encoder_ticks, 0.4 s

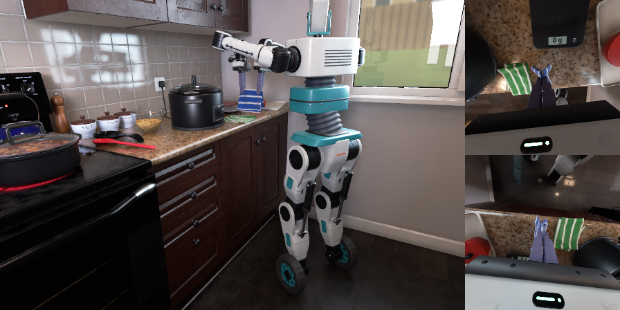R joints 89 -7 -74 86 86 -98 64, 370 143 1053, 3 15 -99, -48 87 12, 4. L joints 112 34 -107 88 113 -94 -100, 465 195 1053, -15 6 -99, 47 -87 -12, 3. Torso joints 401. Base. Camera -1060 1061 1226, 85 -43 -31, -47 -88 -3
3062,1970,1207,3031,3023,938,2777,4,3325,2437,827,3054,3332,974,907,3,401,0,0,2048

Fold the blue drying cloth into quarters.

3040,1945,1218,3039,3019,971,2805,0,3337,2477,815,3106,3324,937,928,0,401,0,0,2048
